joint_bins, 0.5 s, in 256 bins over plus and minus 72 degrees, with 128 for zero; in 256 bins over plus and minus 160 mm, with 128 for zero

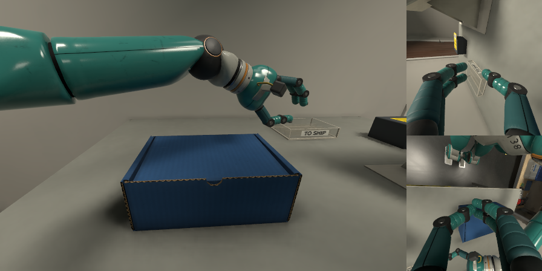R joints 79 86 -49 133 121 -75 -35, 298 -159 1065, -9 41 -91, -19 89 42, 0, tips 0 -5 145, 12 4 146, -12 5 146. L joints 77 18 -55 69 91 -36 -30, 563 -207 990, 22 -87 -43, -10 42 -90, 26, tips 0 23 146, 12 -20 147, -12 -21 147. Torso joints 478. Base. Head 0 22. Camera 201 0 1069, 93 0 -37, 0 -100 0

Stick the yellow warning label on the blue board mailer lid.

128 128 128 128 128 128 128 0 128 125 130 128 131 129 128 131 129 128 128 128 128 128 128 128 53 128 128 128 128 128 128 128 128 128 128 136 106 126 128 128
